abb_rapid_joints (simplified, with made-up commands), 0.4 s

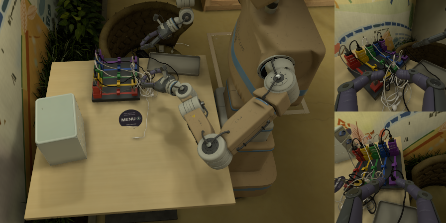R joints 118 25 -145 130 -16 -61 -101, 488 -175 114, 82 21 -53, 6 -96 -28, 22, tips 0 -19 146, 0 19 147. L joints 66 39 -91 118 2 -34 158, 470 18 134, 64 -71 -31, -74 -67 0, 20, tips 0 19 130, 0 -18 131. Torso joints 396. Base. Camera 429 899 1124, -3 -57 -82, -100 3 1
T_ROB_R: MoveAbsJ [118.4,25.2,-145.3,129.6,-15.9,-61.4,-101.3], v10, fine, tool0;
T_ROB_R: g_MoveTo 21.6;
T_ROB_R: Set_thumb [0.0,-19.3,146.1];
T_ROB_R: Set_index [0.0,18.9,146.6];
T_ROB_L: MoveAbsJ [65.5,39.1,-90.7,118.3,2.5,-34.2,158.0], v10, fine, tool0;
T_ROB_L: g_MoveTo 20.2;
T_ROB_L: Set_thumb [0.0,18.8,129.7];
T_ROB_L: Set_index [0.0,-18.1,130.7];
Set_torso [396.2];
Set_base [0.0,0.0,0.0];

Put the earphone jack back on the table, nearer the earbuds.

T_ROB_R: MoveAbsJ [120.9,39.7,-141.2,131.2,-11.3,-45.9,-111.8], v150, fine, tool0;
T_ROB_R: g_MoveTo 21.8;
T_ROB_R: Set_index [0.0,19.6,146.2];
T_ROB_L: MoveAbsJ [65.6,39.1,-90.7,118.3,2.4,-34.2,158.0], v10, fine, tool0;
T_ROB_L: g_MoveTo 20.6;
T_ROB_L: Set_thumb [0.0,18.7,129.7];
T_ROB_L: Set_index [0.0,-18.0,130.7];
Set_base [0.0,0.1,0.0];
